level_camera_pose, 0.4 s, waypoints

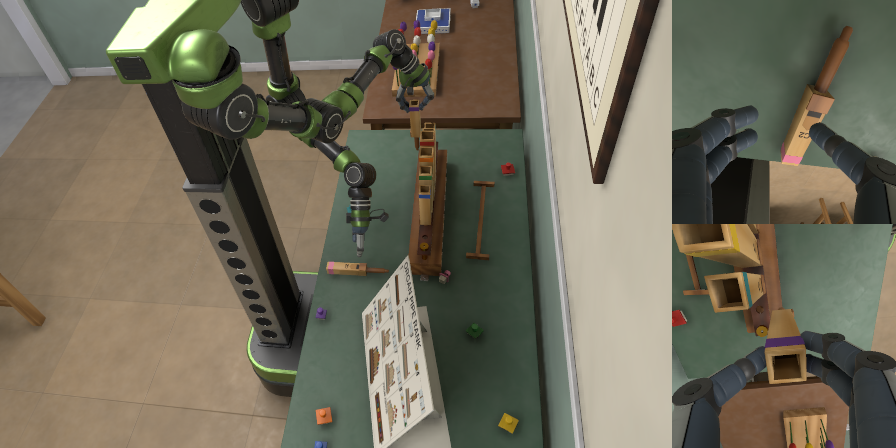R 83 1170 1456, -2 100 0, -99 -2 16, 23, tips 0 -19 143, 12 21 146, -12 21 146. L -131 1401 1099, -15 98 -11, 3 -10 -99, 46, tips 0 32 145, 12 -31 146, -12 -31 147. Base. Camera 1481, -11 76 64, 99 14 0
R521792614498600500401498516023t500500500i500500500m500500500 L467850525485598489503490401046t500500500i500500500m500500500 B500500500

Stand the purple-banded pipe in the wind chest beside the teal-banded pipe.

R521792614498600500401498516009t500526488i500475490m500476491 L460854514500600500483500401045i500501500
